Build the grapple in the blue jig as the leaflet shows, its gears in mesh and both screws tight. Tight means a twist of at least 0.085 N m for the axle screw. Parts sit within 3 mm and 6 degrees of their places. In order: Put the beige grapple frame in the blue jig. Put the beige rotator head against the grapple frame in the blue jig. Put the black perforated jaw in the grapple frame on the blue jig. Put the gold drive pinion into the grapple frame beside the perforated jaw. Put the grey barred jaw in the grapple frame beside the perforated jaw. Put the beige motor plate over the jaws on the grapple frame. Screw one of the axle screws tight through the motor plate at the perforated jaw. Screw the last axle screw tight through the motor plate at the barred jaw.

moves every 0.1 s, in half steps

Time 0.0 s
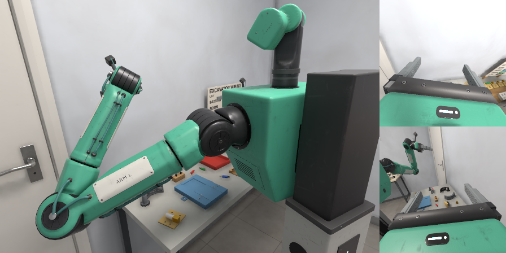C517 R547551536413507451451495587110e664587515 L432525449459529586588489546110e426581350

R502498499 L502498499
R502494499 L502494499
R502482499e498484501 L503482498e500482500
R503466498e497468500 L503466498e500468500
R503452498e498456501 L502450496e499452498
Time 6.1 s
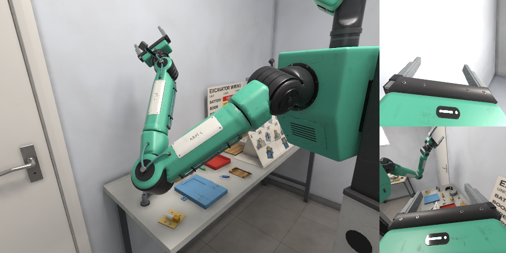C517 R591526545413507451451495587110e709562524 L460471478464438570586449499110e474571374

L564510560517532524500e509524540
L579526569507536527500e510524542
L591544580498540528500e511522544
L599562587488542528500e511520544
L606586594478542528500e512520545
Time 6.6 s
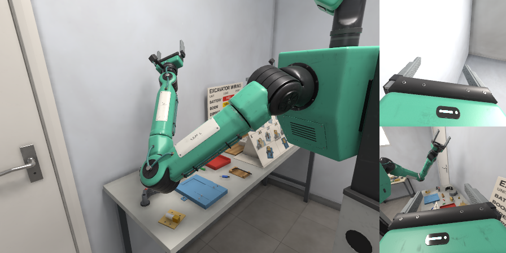C517 R591526545413507451451495587110e709562524 L482482499505434575590470468110e477577385

L610602596471542528500e510516545
L618634608456544531500e510514549
L611654605446538528500e513514550
L594656588444530525500e511510544
L586666579439524524500e510508545
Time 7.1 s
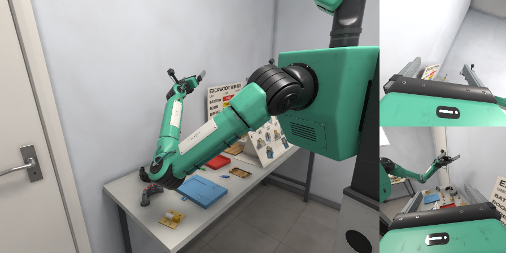C517 R591526545413507451451495587110e709562524 L508519524542475587583472451110e481581396

L573672568435518522500e510506545
L555672557433510520500e508504543
L540670545435502522500e510502542
L526666533435496522500e511502544
L512654521437488522500e512502541
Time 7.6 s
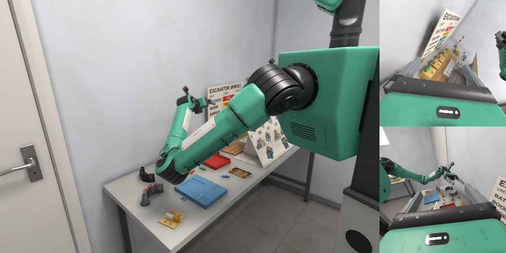C517 R591526545413507451451495587110e709562524 L519564537545534583587462468110e484583407

L499642513442482522500e512502541
L489628505446478524500e512500541
L482610498453476524500e511498536
L477596495457474523500e513498535
L471580491463474521500
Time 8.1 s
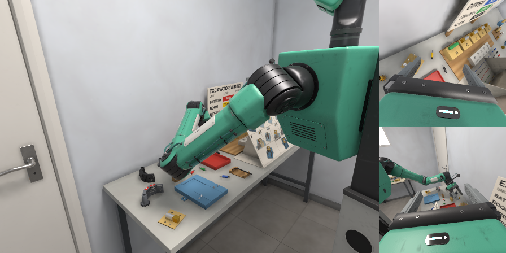C517 R591526545413507451451495587110e709562524 L515595537518574565597474503110e487584415

L470566489469474522500
L470552489475474520500
L472540488479476519500
L476530487483478517500
L480522489488482514500
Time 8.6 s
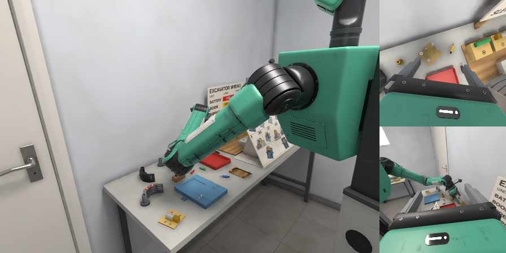C517 R591526545413507451451495587110e709562524 L508607535492586550596493527110e489583421

L484514492491486511500
L487510492494488509500
L493504493496492505500
L498502497
hold
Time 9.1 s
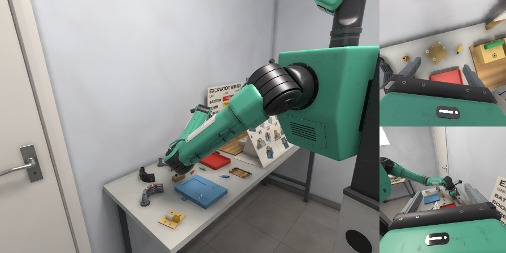C517 R591526545413507451451495587110e709562524 L505609534484588545594500534110e490583422

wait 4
L499496496
L501496494
hold
hold
hold
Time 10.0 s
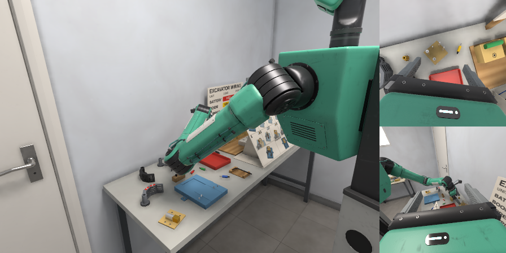C517 R591526545413507451451495587110e709562524 L506609533484588545594500534110e490583422

L488512511501500502460
L476524525501500502460
L470530531501500502460
L471528528500500500460
L479518519500500500465
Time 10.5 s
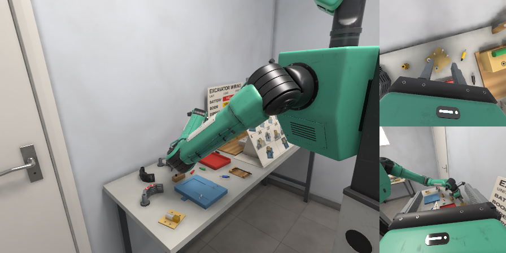C517 R591526545413507451451495587110e709562524 L499616540483588545594500534035e491583425

L490508510
L497502502
L499500498
hold
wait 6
L498506484500498500500
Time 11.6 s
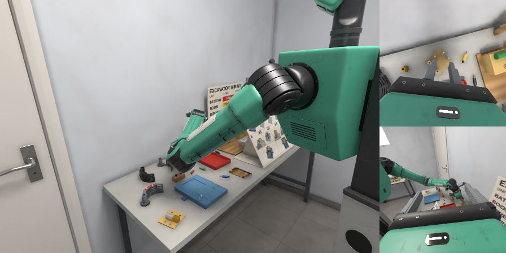C517 R591526545413507451451495587110e709562524 L499617541483587546594500534031e491583426

L496516471500496500500
L495524469
L497528478500498500500
L497532490
L499536496
